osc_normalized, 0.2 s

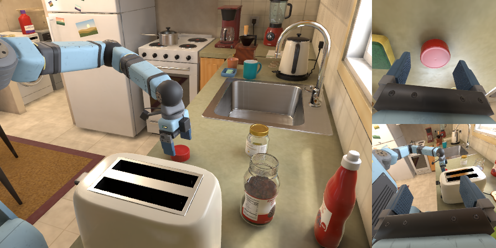R 433 -114 370, 0 100 -7, 100 0 -3, 94. L 486 486 54, 9 5 -99, 20 98 7, 85. Camera 759 -168 508, -31 82 -48, 94 34 -2

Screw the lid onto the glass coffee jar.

[0.000, 0.000, 0.000, 0.000, 0.000, 0.000, -1.00, 0.025, 0.019, -0.121, -0.053, 0.111, 0.001, -0.82]
